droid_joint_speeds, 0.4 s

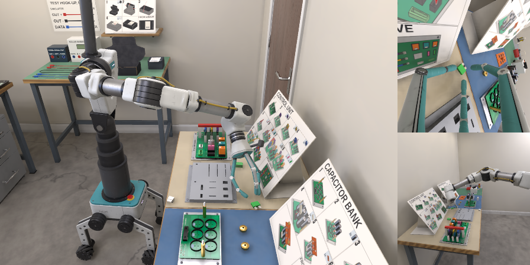R joints 106 34 -125 65 -120 77 -13, 750 -470 39, 29 -71 -65, -68 -63 38, 42, tips 0 -28 200, 24 13 199, -24 14 200. Torso joints 289. Base. Camera 651 -1330 799, -10 86 -51, 99 10 -2

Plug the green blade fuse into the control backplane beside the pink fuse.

[-0.07, 0.08, 0.07, 0.00, -0.13, -0.09, -0.06, 0.76, 0.000, 0.000, 0.000, 0.000, 0.000, 0.000, 0.000, 0.000, 0.000, -0.001, 0.000, 0.000, 0.000]
